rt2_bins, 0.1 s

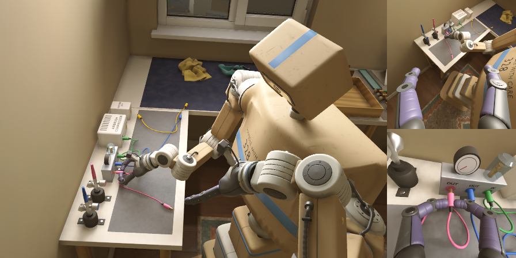R 476 -320 31, 71 -37 -60, -32 -93 19, 7, tips 0 -13 130, 0 11 130. L 268 89 389, 24 -66 -71, -85 -50 18, 126, tips 0 75 146, 0 -74 147. Base. Camera 471 553 945, -24 -74 -63, -96 26 6

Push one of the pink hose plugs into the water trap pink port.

0 130 127 128 128 128 128 255 128 128 128 128 128 128 128 128 128 128 128 128 0 128 128 128 128 128 128 128 128 128
